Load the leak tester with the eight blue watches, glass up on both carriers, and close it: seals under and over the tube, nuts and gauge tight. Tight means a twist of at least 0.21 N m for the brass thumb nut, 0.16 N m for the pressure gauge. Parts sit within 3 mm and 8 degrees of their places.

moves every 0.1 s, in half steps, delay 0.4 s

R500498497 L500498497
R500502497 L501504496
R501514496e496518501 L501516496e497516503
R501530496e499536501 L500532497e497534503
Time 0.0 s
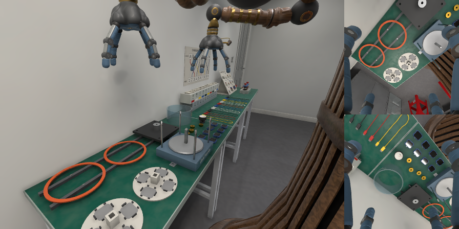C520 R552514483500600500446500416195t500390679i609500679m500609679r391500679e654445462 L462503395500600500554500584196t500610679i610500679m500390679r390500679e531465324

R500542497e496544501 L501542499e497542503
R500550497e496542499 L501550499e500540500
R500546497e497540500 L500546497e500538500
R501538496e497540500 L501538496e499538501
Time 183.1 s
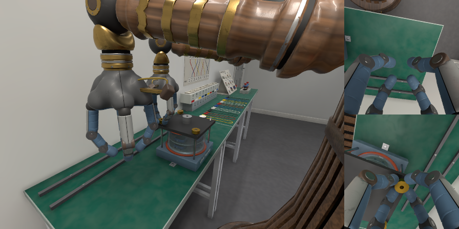C520 R487558392500600500444500583024t500478678i522499678m500522678r479500678e592488401 L471550327500600500537500407039t500529679i529499679m500471679r471500679e564490281

R503502500500594500500
R504502501500594500500
R504502501500594500500
R503502503500592500500i486500493m500489494r513499494
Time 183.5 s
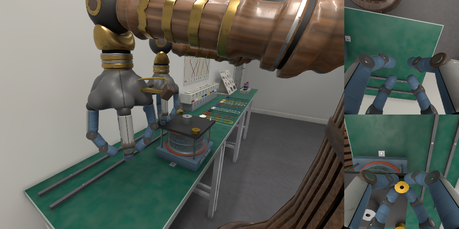C520 R487558392500600500485500599024t500478678i522499678m501522678r479500678e592488400 L471550327500600500537500407039t500529679i529499679m500471679r471500679e564490281

R504502501500584500500
R504502501500570500500
R504502501500538500500
R504502501500512500500
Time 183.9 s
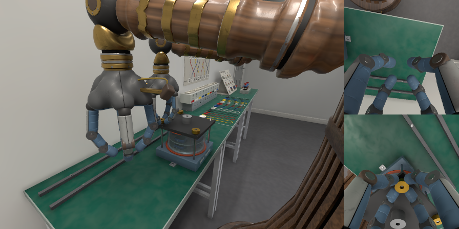C520 R487558392500600500554500584024t500478678i522499678m501522678r479500678e592488399 L471550327500600500537500407039t500529679i529499679m500471679r471500679e564490281

hold
hold
R504500501t500506497i490500495m500492496r509500495
Rt500502499i497500499m500498499r503500499 L503498503500498500500
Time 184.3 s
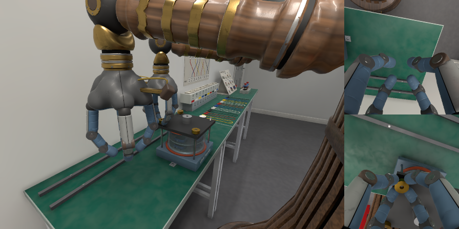C520 R487558392500600500588500548024t500478678i522499678m500522678r479500678e592488399 L471550327500600500537500407039t500529679i529499679m500471679r471500679e564490281

Rt500499500i501500500m500501500r499500500 L507498516500490500500
Rt500499500i501500500m500501500r499500500 L511498531500478500500
R504498501t500498500i502500500m500502500r498500500 L515498550500456500500
R501496501t500498500i502500500m500502500r498500500 L519498565500434500500
R503486503t500496500i504500500m500504500r496500500 L519498565500424500500
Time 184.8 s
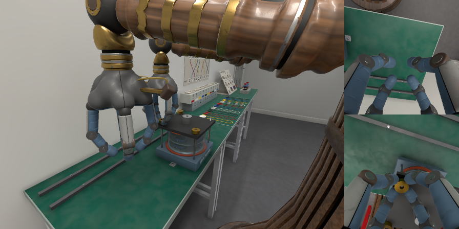C520 R487558392500600500588500547026t500477678i523499679m500523678r478500679e592488399 L471550328500600501540500408039t500529679i529499679m500471679r471500679e563490281

R504474501t500497500m500502500 L518498558500422500500
R507472510500496500500m500502500r496500500 L518498555500420500500
R514476531500492500500t500499500i502501500m500502500 L518498552500420500500
R522480551500488500500t500499500m500502501 L514496551500418500500
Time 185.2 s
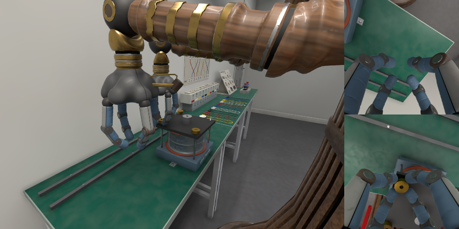C520 R487556392500600500588500547031t500474678i526499679m500525678r475500679e592488399 L474550341500600500576500436039t500529679i529499679m500471679r471500679e562491286

R531486571500482500500m500502501 L514496551501418499500
R538490589500474500500t500499501 L515498550501418499500
R543492598500468500500 L517498548500418500500
R549492598500464500500m500501500 L515498547500418500500
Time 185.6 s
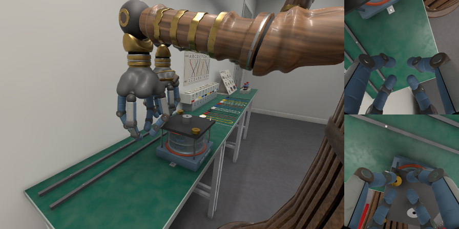C520 R490551399500600500585500552036t500472678i528500679m500528678r472500679e594489400 L477550353500600500600500493039t500529679i529499679m500471679r471500679e560492291

R552492595501460499500 L515498547501418501500
R556494591501456499500 L515496547501420501500
R557494587501454499500 L515498547500420500500
R562494582501454499500 L515498552500420500500
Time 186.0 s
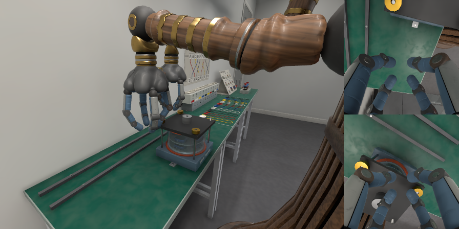C520 R499549420499600499570501571038t500471679i529500679m500529679r471500679e602490403 L480550364501600500584500555039t500529679i529499679m500471679r471500679e558492296

R565496580501452499500 L515498555501422501500
R573504580501450499500 L517498557501424501500
R583512581501448501500 L518496561501430499500
R591526581501446501500 L518496558501440499500
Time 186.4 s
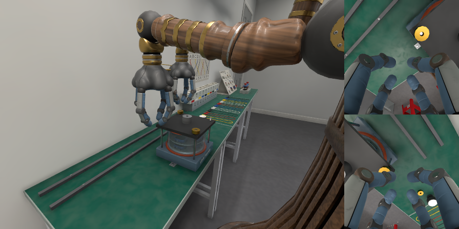C520 R510548437500600499545501589039t500471679i529500679m500529679r471500679e607491404 L482549374500600499542500591039t500529679i529499679m500471679r471500679e555492299

R591546576501446499500 L515498544501460501500
R582566563501448499500 L510498527501480501500
R562590546503454500500 L504498510
R539604529503460500500 L501500499501498499500
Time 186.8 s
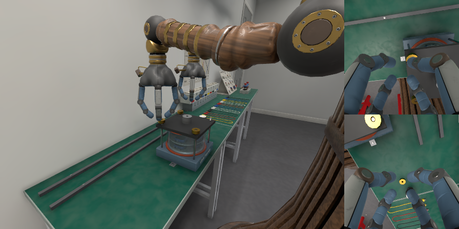C520 R529551458499600499501501600039t500471679i529500679m500529679r471500679e618492404 L486549389500600500482501598039t500529679i529499679m500471679r471500679e549492307

R520600511503468500500
R504584501503478500500
R500558497503488500500
R499532496501494501500
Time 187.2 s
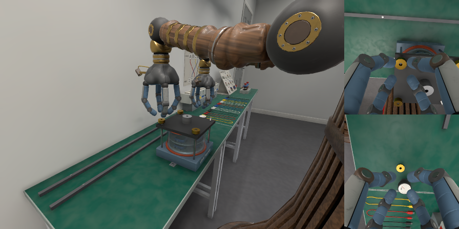C520 R544570470500600499465501594039t500471679i529500679m500529679r471500679e623492403 L488549393500600500473500596039t500529679i529499679m500471679r471500679e548491309

R499512496 L501498499
hold
hold
hold
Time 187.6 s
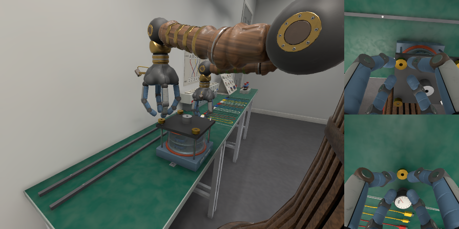C520 R544585470500600499455501589039t500471679i529500679m500529679r471500679e621492403 L487549392500600500473500596039t500529679i529499679m500471679r471500679e548491309

hold
hold
R499498496 L500498497
L500498494
R500498497
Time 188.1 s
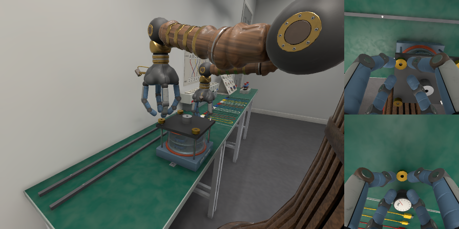C520 R544585470500600500455500589039t500471679i529500679m500529679r471500679e621492403 L487549393500600500473500596039t500529679i529499679m500471679r471500679e548491309

hold
L501500499
hold
R500508500
R500522500501500499500
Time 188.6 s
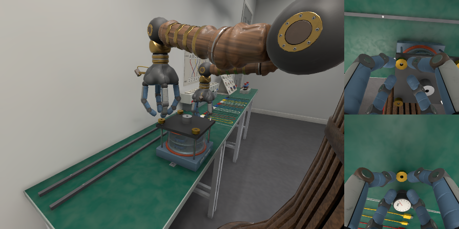C520 R544585470500600500455500589039t500471679i529500679m500529679r471500679e621492403 L487549392500600500473500596039t500529679i529499679m500471679r471500679e548491308

R501534499
R500540497
R501534499
R501520499t500502500m500499500
R501510499t500507500i494500500m500494500r506500500
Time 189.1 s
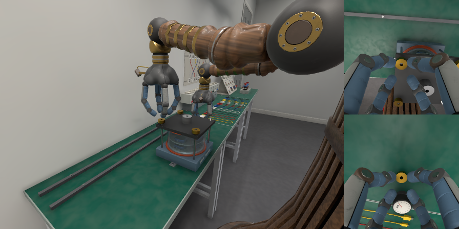C520 R544588470500600500455500589039t500471679i529500679m500529679r471500679e620492404 L487549392500600500473500596039t500529679i529499679m500471679r471500679e548491308

Rt500512499i489500500m500488500r511500500
R501500499t500506500i489500500m500489500r511500500
Rt500500499i495500500m500494500r505500500
Rt500504498i496500497m500495497r504501497
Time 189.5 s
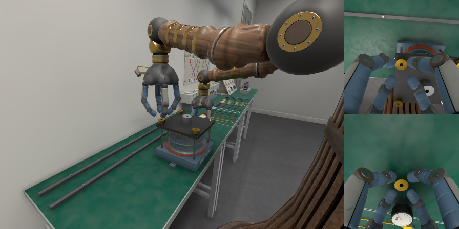C520 R544595470500600500455500589037t500472679i529500679m500529679r471500679e618492405 L487549392500600500473500596039t500529679i529499679m500471679r471500679e548491308

Rt500509496i491500494m500490494r510501494
Rt500512494i485501491m500485491r515501491
Rt500511494i485500492m500484491
R500488497500498500500
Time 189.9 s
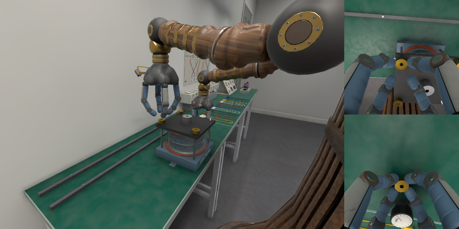C520 R544595470500600500455500589025t500477679i522500680m500522681r478499680e618492405 L487549392500600500473500596039t500529679i529499679m500471679r471500679e548491308

R501472496500496500500t500510495
R500450486500474500500
R500430472500444500500
R499430453500420500500
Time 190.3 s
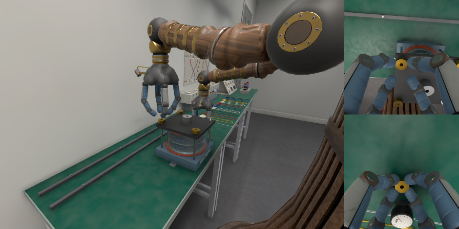C520 R544595470500600500455500589022t500480678i521500679m500522679r479499679e618492405 L487549392500600500473500596039t500529679i529499679m500471679r471500679e548491308

R498442441500406500500
R496456436499400499500e535498499
R496464436499398499500
R496470439499398499500
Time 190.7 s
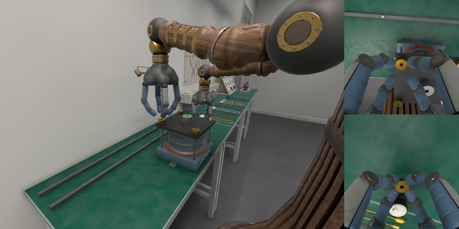C520 R544585467500600500436500577022t500480679i521500679m500522679r479499679e623492403 L487549392501600500473500596039t500529679i529499679m500471679r471500679e548491308

R498472443499400499500
R499472445499400499500
R498472446500398500500
R498472446500398500500
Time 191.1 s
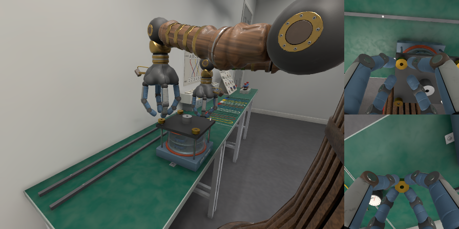C520 R543574452500600501400500502022t500480679i521500679m500522679r479499679e634491401 L487549392500600500473500596039t500529679i529499679m500471679r471500679e548491308

R496472445499400499500
R498472446499400499500
R498472446499400499500
R496470442499400499500
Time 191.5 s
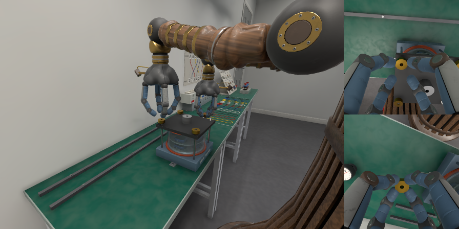C520 R542568440500600501429501430022t500480679i521500679m500522679r479499679e640490402 L487549392500600500473500596039t500529679i529499679m500471679r471500679e548491308

R498468441499400499500
R498468438499400501500e507496527
R498466432499402501500
R496464431499412499500
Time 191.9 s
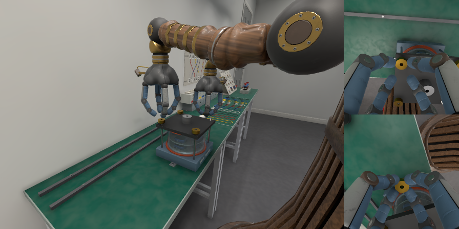C520 R541561428500600501499501400022t500480679i521500679m500522679r479499679e643490406 L487549392500600500473500596039t500529679i529499679m500471679r471500679e548491309

R498464432499426499500
R496472445499448499500
R497482463500470500500
R500490480499486501500
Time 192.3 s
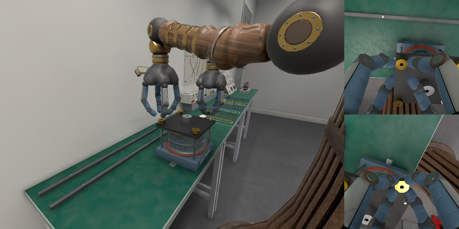C520 R540554414500600501569501428022t500480679i521500679m500522679r479499679e644489411 L487549392500600500473500596039t500529679i529499679m500471679r471500679e548491309

Ri486498492m501484491
hold
hold
R501506499 L503510497
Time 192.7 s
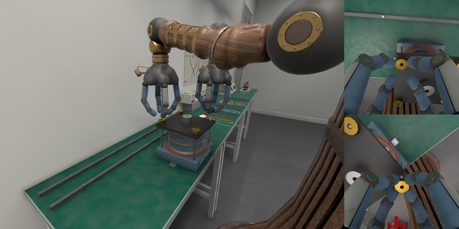C520 R539549403500600501590500456022t500480679i521500679m500522679r479499679e643489413 L487549392500600500473500596039t500529679i529499679m500471679r471500679e548491309

R501516499 L503520497499500501500
R503524497 L503528497
R503528497 L501530499501500501500
R501526499500500500500 L501524499
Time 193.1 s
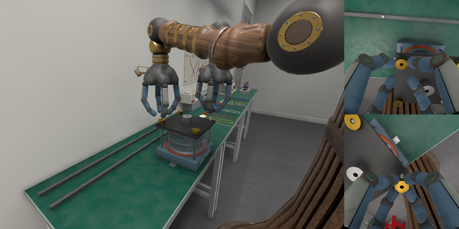C520 R540549403500600500590500457022t500480679i521500678m500522679r479499679e643489413 L487549392500600500473500596039t500529679i529499679m500471679r471500679e548491308

R501522499 L503514497t500498500i497501500m500503500r503500500
R501512499500500500500 L501506499t500492500i491501500m500509500r508500500
R501506499 L501502499t500489500i488500500m500512500r512500500
Lt500498499i496500498m500504498r503500498
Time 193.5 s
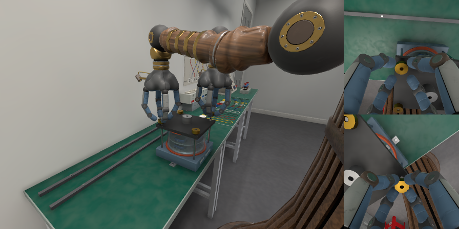C520 R540555403500600500590500457022t500480679i521500678m500522679r479499679e643489413 L487556392500600500473500596039t500529679i529499679m500471679r471500679e549491308

R503502497 Lt500497497i492500495m500507495r506500496
Lt500493495i487500492m500513492r511500493
Lt500494497i490499494m500509495r508500496
Li490499495r507500497
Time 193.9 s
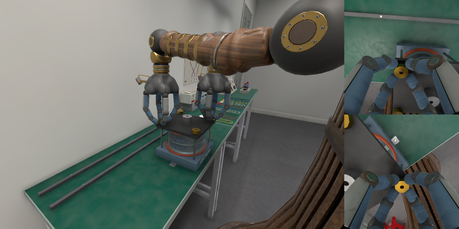C520 R540557403500600500590500457022t500480679i521500678m500522679r479499678e643489413 L487557392500600500473500596026t500523680i523500681m500477681r477500680e549491308

hold
Ri486500493
L503496497
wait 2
R503502497500542500500 L503496500500540500500t500493496i487499493m501511494r509500495
R503502497500584500500 L503496500500578500500t500492496i486499493m501513494r511500495
R503502497501596499500 L503496497500588500500i485501493
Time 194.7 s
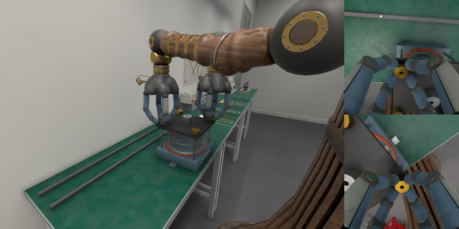C520 R540557403500600500590500457022t500480679i521500678m500522679r479499678e643489413 L487558392500600500473500596026t500523678i523500678m500478678r478500678e549491308

R503502497500598497500 L501496499500590500500m503513493
R503502497500598500500 L501496499500590500500i485503492r509498495
R503502497500598500500 L503496500500590500500
R503502497500598500500 L503496500500590500500
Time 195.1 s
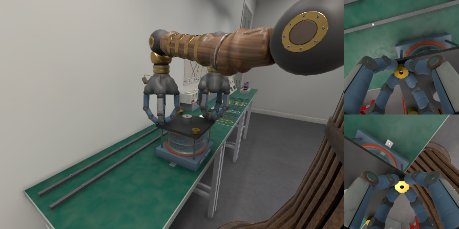C520 R540557403500600500558500419022t500480679i522499678m501522679r479500678e644489409 L488558392500600500520500598024t500522677i523499678m499478678r479501677e549492307

R503502497500596500500 L503496500500590500500
R503502497500596500500 L503496500500590500500
R503502497500598500500 L504496499500590500500
R501502496500598500500 L504496499500590500500i486504493m504513493r510497495
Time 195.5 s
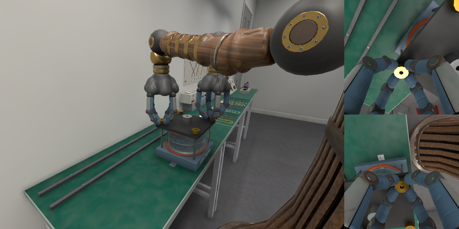C520 R540557403500600500496500400022t500480679i521499678m501522678r479499678e644489406 L487558392500600500573500569024t500521677i523499678m499478678r479501677e549491307

R501502496500598500500 L503496500500590500500
R501502499500598500500m499485492r514500493e494502489 L503496500500590500500
R500502497500596500500 L504496499500590500500
R500502497500596500500 L504496499499590501500
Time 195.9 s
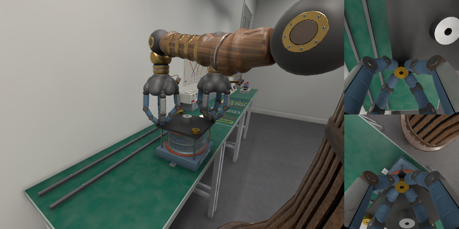C520 R540557403500600501422501437022t500480679i521499678m500521678r479499678e644490400 L487558392500600500600500496024t500521677i522499678m499478678r479500677e549491307

R501502499500598500500 L504496499497590500500
R501502499501598501500 L504496499499590499500
R501502499501598501500 L504496499500590500500
R501502499499598501500 L504496499500590500500
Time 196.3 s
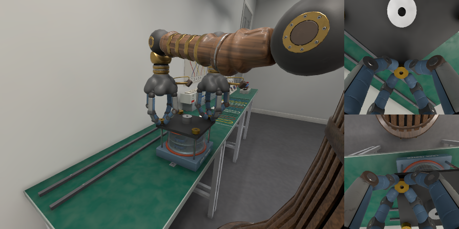C520 R540557403501600500400501507022t500480679i521500678m500522678r479499679e643490397 L487558392499600500574501433024t500521677i522500678m500478678r479500678e549492307

R501502499500598500500 L504496499499590499500
R501502499501598501500 L504496499499588499500
R501502499501598501500 L504496499500588500500
R501502499501596501500t500508496i490499495m501488494r511500494 L504496499500590500500t500495497i490502495m502510495r508498496
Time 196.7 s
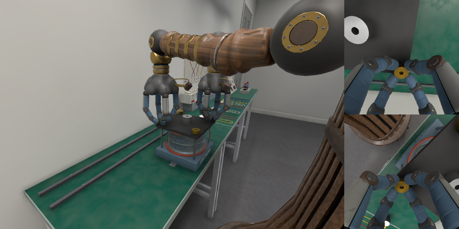C520 R540557403501600500432501573022t500480679i521500678m499522679r479499679e643490392 L487558392499600500512500401024t500521677i522500678m500478678r478500678e549492308

R501502499500596500500t500503498i497500498m500496498r504500498 L504496499500590500500t500498499i497501499m501503499r503499499
R503502500500596500500t500499500i501500500m500501500r499500500 L504496499500590500500t500501500i501500500m500499500r499500500
R503502500501572501500t500498500i501500500r499500500 L503496497499566501500i501500500m500498500r499500500
R503502500501534501500t500498500i501500500m499501500r498500500 L503498497499530501500t500501500i502500500m500497500r498500500
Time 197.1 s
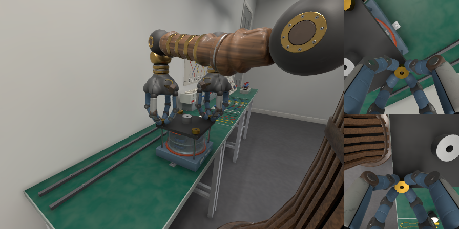C520 R540557403501600500491500600022t500480679i521500678m499522679r479499679e643489388 L487558392500600500454500411024t500522677i522500678m500479678r478500678e549492308

R503502500500482500500t500498500i502500500m499502500r498500500 L504500499500484500500t500502500i503500500m500497500r498500500
R501500499500432500500t500494500i506500500m499505500r494500500 L503500500500444500500t500505500i506500500m500495501r495499500
R501498499500408500500t500493500i508500500m500507500r494500500 L501498499500426500500t500506500i506500500m500495501r494499500
R503498500500404500500i505500500m501505500 L501498499500422500500r496499500
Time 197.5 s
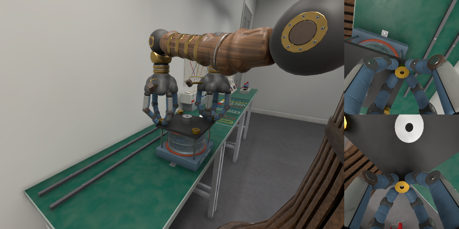C520 R540557403500600500549500587026t500478679i523500679m500524679r477500679e642489383 L487557392499600500413499450027t500523678i523500678m500477678r476501678e549492308

R501500499500402500500 L501500499500422500500m500497500
R501500499500402500500 L501500499501422501500t500500501
R501498499500404500500 L501498499501422501500t500500501
R500498500500404500500 L501498499500422500500
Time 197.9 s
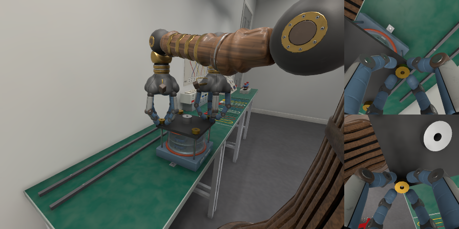C520 R540558403500600500489500599039t500471679i530500679m499530679r471500679e643489387 L488557392500600500448499415039t500530678i529500678m500472679r471500678e549492308

R500500500500404500500 L500498500500422500500
R501500499499404499500 L500500500500422500500
R501498499499404499500e498502527 L501500499501422499500
R501498499500404500500 L503498497503422500500
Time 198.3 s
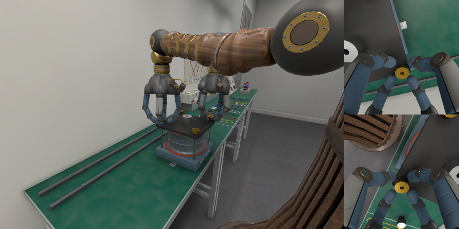C520 R540558403500600500423500564041t500470679i530500679m500530679r470499679e643489392 L488557392499600500507500400041t500530679i530500678m500470679r470500678e549492308

R501498499500404500500 L503498497501422501500
R501500499500404500500 L501498499500422500500
R501500499500404500500 L500498500500422500500
R501498499500404500500 L501500499500424500500
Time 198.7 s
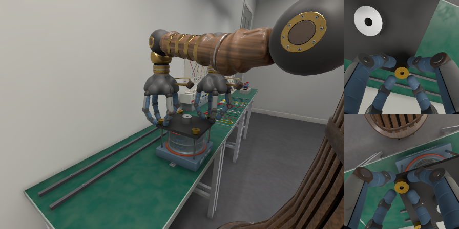C520 R540558403501600500400501494041t500470679i530500679m500530679r470499679e644490397 L488557392500600500563500423041t500530679i530500678m500470679r470500678e549492308

R501498499500404500500 L501500499500424500500
R501500499500404500500 L501498499500422500500
R501500499500404500500 L501498499501422501500
R501498499500404500500 L501498499501422501500
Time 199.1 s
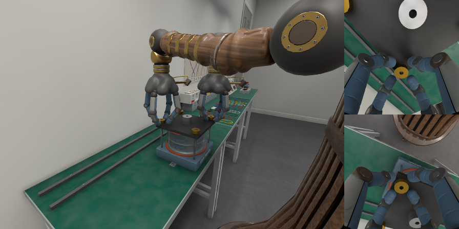C520 R540558403501600500431501427041t500470679i530500679m500530679r470499679e644490401 L488557392500600500596500473041t500530679i530500678m500470679r470500678e549492308

R501498499499404501500 L503498497500422500500
R501500499499404501500 L501498499500422500500
R501500499500404500500t500501500m500499500r501501500 L501500499501424501500t500499500m500501500
R501498499500430500500t500507500i494500500m500493500r507501500 L501500499501444501500t500493500i494500500m500506500r506500500
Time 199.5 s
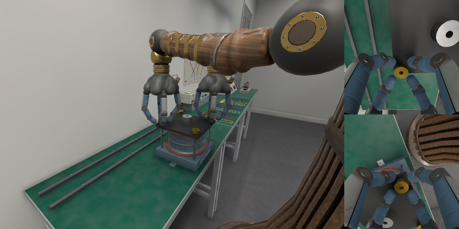C520 R540558403501600500500500400041t500470679i530500679m500530679r470499679e644490405 L488557392499600500594501533041t500530679i530500678m500470679r470500678e549492308

R501498499500468500500t500512500i489500500m500488500r512500500 L501500499500472500500t500488500i489500500m500511500r511500500
R501500499500490500500t500511500i488500500m500488500r511500500 L501498499t500489500i489500500m500512500r511500500
Rt500501499i497500498m500496498r503500498 Lt500498499i497500499m500503499r503500499
R503500497t500504496i494500495m500493494r507500494 Lt500496496i493500495m500508495r505500496
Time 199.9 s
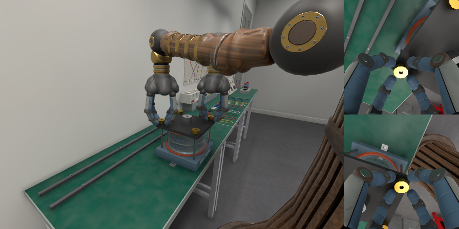C520 R540558403501600500562499422037t500472679i529500679m500529679r472500679e643489409 L488558392499600500564501577038t500528679i529500678m500471679r471500679e549492308

Rt500508494i489500492m500488491r512500492 Lt500492494i488500492m500513491r511500493
Rt500509495m500488493r513500493 Lt500491495i486499492m500514492r512500493
Li487499493r511500494
Lt500492496i489499494m500512494r509500495
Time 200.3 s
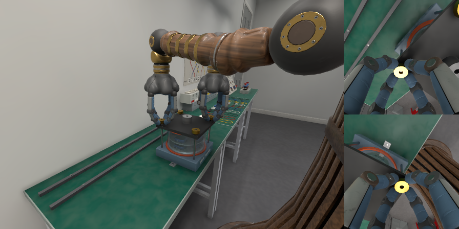C520 R540558403501600500566499425026t500477680i523500679m500523680r477500679e643489409 L488557392499600499561501579027t500522680i524500680m500476680r477500679e549492308

R504494499 Lt500495497i492499496m500508496r506500497
Rm499489494
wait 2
R503494497500542500500 L503496497500538500500
R503494497500584500500 L503496497500576500500
